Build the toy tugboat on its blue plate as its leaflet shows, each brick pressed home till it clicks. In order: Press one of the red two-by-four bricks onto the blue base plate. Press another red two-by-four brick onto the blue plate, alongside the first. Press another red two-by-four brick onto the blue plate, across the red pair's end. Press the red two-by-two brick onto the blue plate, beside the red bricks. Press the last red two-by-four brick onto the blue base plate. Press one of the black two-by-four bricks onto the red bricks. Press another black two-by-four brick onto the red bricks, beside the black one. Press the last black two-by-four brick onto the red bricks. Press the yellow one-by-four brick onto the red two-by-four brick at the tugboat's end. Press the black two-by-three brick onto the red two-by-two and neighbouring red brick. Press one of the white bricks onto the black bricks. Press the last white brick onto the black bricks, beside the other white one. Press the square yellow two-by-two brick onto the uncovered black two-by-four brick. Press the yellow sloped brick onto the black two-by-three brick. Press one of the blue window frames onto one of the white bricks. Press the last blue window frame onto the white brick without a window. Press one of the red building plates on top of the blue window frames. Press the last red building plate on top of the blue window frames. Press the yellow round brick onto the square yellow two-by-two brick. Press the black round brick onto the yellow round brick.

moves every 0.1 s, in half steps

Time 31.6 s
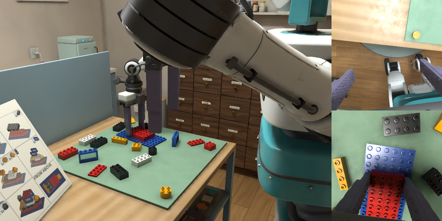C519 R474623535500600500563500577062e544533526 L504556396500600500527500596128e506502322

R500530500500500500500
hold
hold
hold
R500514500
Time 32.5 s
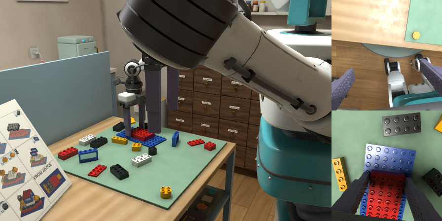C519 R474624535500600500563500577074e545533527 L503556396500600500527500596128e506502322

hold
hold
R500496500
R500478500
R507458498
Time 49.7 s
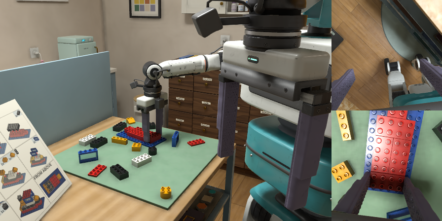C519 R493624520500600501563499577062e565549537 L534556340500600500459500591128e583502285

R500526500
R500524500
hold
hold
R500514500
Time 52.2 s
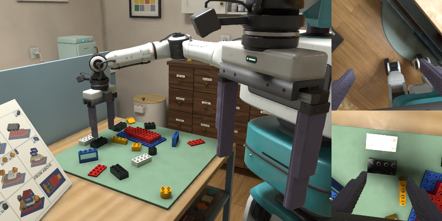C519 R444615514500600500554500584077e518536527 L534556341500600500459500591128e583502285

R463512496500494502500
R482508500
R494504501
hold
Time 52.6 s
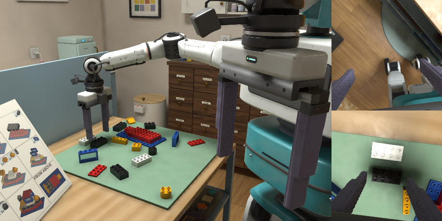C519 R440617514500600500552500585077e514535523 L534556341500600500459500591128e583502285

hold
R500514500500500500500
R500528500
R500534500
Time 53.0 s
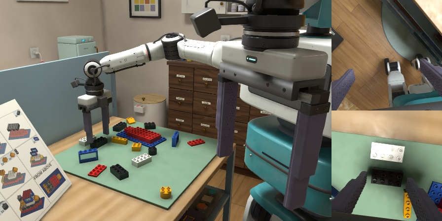C519 R441621514500600500552500585077e513535523 L534556341500600500459500591128e583502285

R500534500
R500524500
R500512500
R500506500
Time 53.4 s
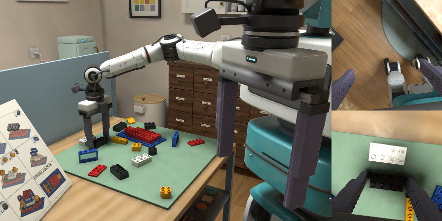C519 R440625514500600500552500585077e512536522 L534556341500600500459500591128e583502285

hold
hold
R500498500500500500460
R500498500500500500460
R500500500500500500460
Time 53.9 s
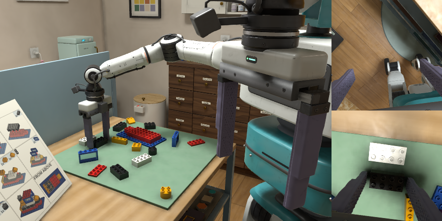C519 R440625514500600500552500585077e512536522 L534556341500600500459500591128e583502285

hold
hold
R500500500500500500460
R502496500500500500490
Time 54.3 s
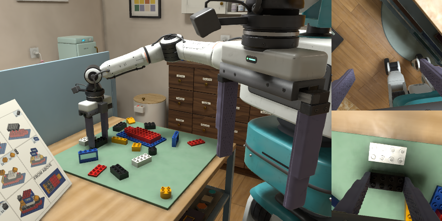C519 R441626514500600500552500585062e512536522 L534556341500600500459500591128e583502285

R504478502500500500490
R509460505500502500490
R528448515500504500500
R553446527500506500500
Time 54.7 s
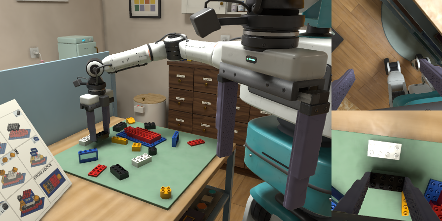C519 R443618515500600500554500584062e517536525 L534556340500600500459500591128e583502285

R570458537500508500500
R581476542500508498500e584532536
R585492544500506498500
R585504544500506498500
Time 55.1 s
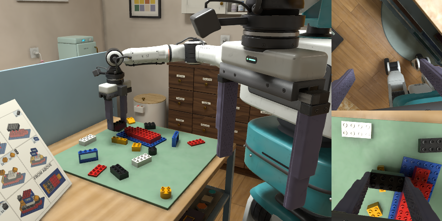C519 R460612524499600500558500581062e535542534 L534556341500600500459500591128e583502285

R579510542500506498500
R568514535500506498500
R551518527500506498500e549520505
R534518517500506498500
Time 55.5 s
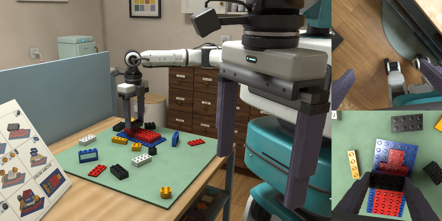C519 R475615532500600500562500579062e550547537 L534556341500600500459500591128e583502285

R515512509
hold
R500500500
hold
hold
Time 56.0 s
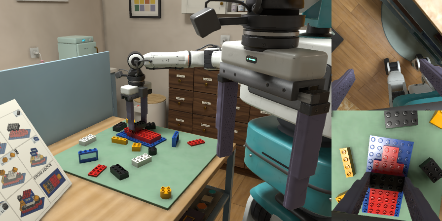C519 R477616533500600500563500578062e552548537 L534556341500600500459500591128e583502285

R500506500
R498512500
R498512500
R500512500
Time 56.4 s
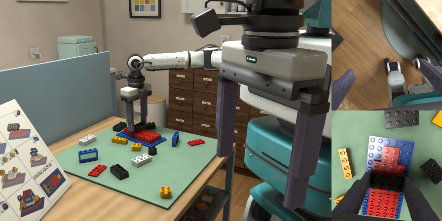C519 R477618533500600500563500578062e551548537 L534556341500600500459500591128e583502285

R500514500500502502500
R500518500
R500524500
R500530500
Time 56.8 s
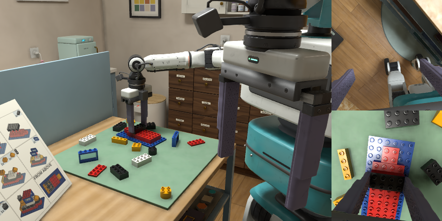C519 R477619533499600501563500577062e552548537 L534556340500600500459500591128e583502285

hold
hold
hold
R500514500
R500504500498500498512
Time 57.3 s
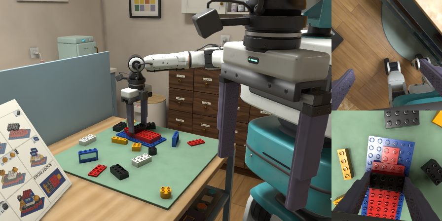C519 R477619533500600500563500577062e552548537 L534557340500600500459500591128e583502285

R500502500
hold
hold
R500496500
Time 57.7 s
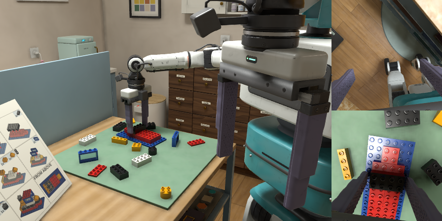C519 R477619533500600500563500577074e551547537 L534556341500600500459500591128e583502285

R500478500e504506500
R496462502
R476466523500490500500
R454480545500482500503
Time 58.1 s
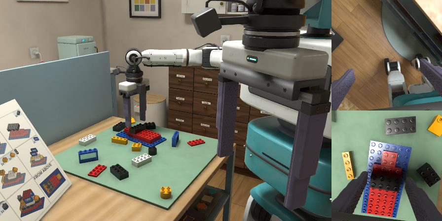C519 R473613536500600500559500580074e550547537 L534556340500600500459500591128e583502286

R440496558500480500500
R436506563502482500500
R440512558502486500500
R447516552502486502500
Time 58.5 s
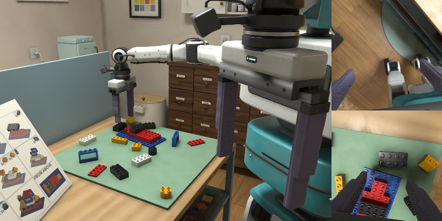C519 R460614549501600499549500587077e535541534 L534556341500600500459500591128e583502286

R460518540502486502500
R473516527502488502500
R485510514500492502500
R496504504
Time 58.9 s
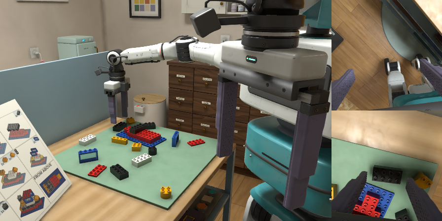C519 R455617554500600499542500591077e526538531 L534556341500600500459500591128e583502286

hold
hold
R500514500
R500528500
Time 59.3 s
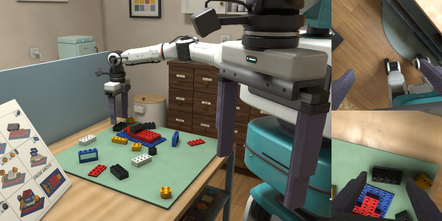C519 R456619554500600500542500591077e526539531 L534556341500600500459500591128e583502286

R500536502
R498534500
R500524500
R500512500
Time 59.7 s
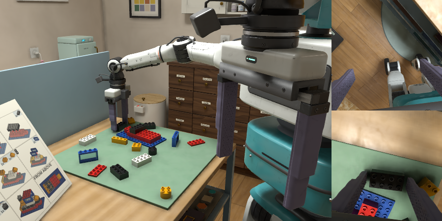C519 R455625554500600500542500591077e524538530 L534556341500600500459500591128e583502286

R500506500
hold
R500500500
R500498500502500500460
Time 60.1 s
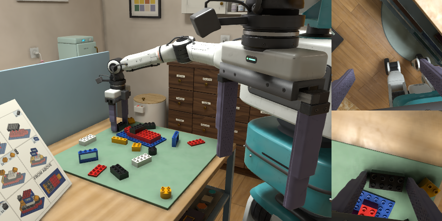C519 R455625554500600500542500591077e524539529 L534556341500600500459500591128e583502286

R500500500500500500460
R500500500500500500460
hold
R500500500500500500460
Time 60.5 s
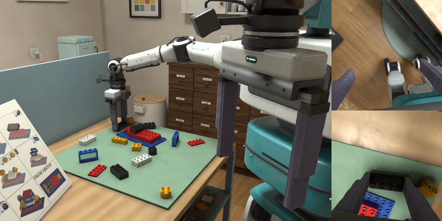C519 R455625554500600500542500591063e524539530 L534556341500600500459500591128e583502286

R500500500500500500490
R500498498500500500490
R502480496500502500490
R507462493500504500500
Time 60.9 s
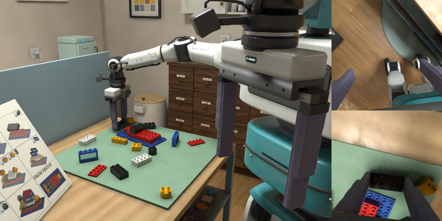C519 R456623553500600500543500590062e525539530 L534556341500600500459500591128e583502286

R524450479500508500500
R540446464500512500500
R553452450500512500500
R561464443498512498500e570526517
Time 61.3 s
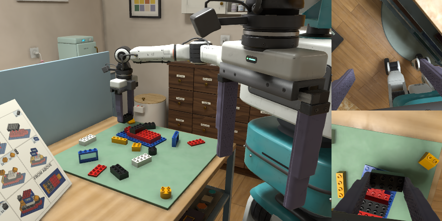C519 R465612545499600501550499587062e538541535 L534556341500600500459500591128e583502286

R566478439498512498500
R566490435498512498500
R564498441498512498500
R557504448498512498500
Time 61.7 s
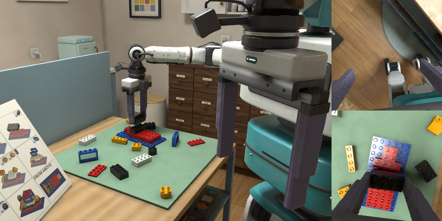C519 R478609532499600501558500581062e553546537 L534556341500600500459500591128e583502285

R542512459498512496500
R527514473498510496500e518510500
R513510487498506498500
hold
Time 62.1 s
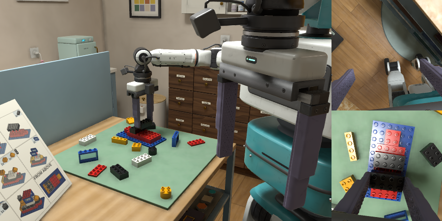C519 R483612527500600500563500578062e558548537 L534556341500600500459500591128e583502285

hold
hold
R500518500
R500532500
R498528502
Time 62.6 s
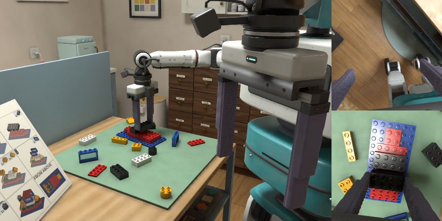C519 R483615527500600500563500578062e558548537 L534556341500600500459500591128e583502286

R496520504
R496514502
R498512500
R500512500
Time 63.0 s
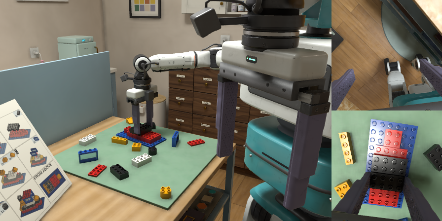C519 R483618528500600500563500578062e557547537 L534556341500600500459500591128e583502286

R500518500
R500524500
R500530500
R500526500
